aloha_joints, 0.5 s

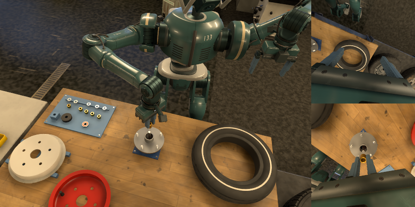R joints 107 37 -101 95 -76 88 9, 480 -157 182, 0 1 -100, 74 -67 -1, 19. L joints -2 129 34 115 -42 96 -139, 309 280 362, 0 0 -100, 0 100 0, 110. Torso joints 399. Base. Camera 981 -126 894, -65 -2 -76, -8 100 5
[-0.043, 2.246, 0.598, 2.011, -0.737, 1.670, -2.428, 1.00, 1.864, 0.639, -1.762, 1.658, -1.333, 1.536, 0.158, 0.17, 0.399, 0.000, 0.000, 0.000]

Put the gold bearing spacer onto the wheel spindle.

[-0.042, 2.245, 0.598, 2.011, -0.737, 1.670, -2.428, 1.00, 1.817, 0.642, -1.781, 1.674, -1.376, 1.489, 0.168, 0.00, 0.399, 0.000, 0.000, 0.000]
